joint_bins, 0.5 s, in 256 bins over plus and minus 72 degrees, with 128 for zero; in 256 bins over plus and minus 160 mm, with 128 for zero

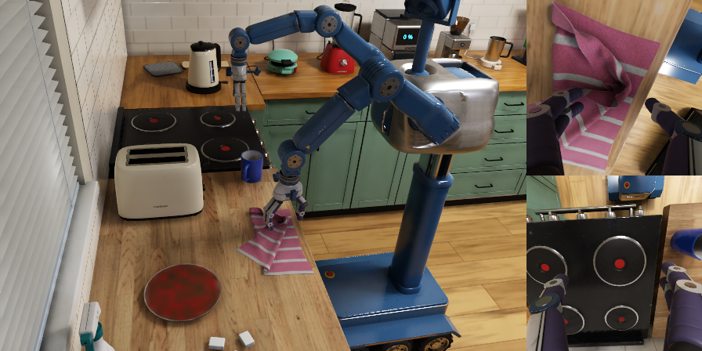R joints 135 0 60 0 -73 -90, 660 -225 203, 0 0 -100, 0 100 0, 126, tips 0 -75 146, 12 74 147, -12 74 147. L joints 132 12 90 -12 -41 14, 584 298 30, 1 0 -100, -97 -24 -1, 88, tips 0 53 146, 12 -52 146, -12 -52 147. Torso joints 751. Camera 908 1398 931, -18 -82 -54, -98 19 5

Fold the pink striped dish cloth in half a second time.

128 128 128 128 128 128 255 128 128 128 128 128 128 128 128 128 133 128 127 128 122 177 178 128 128 128 128 128 128 128 128 128 128
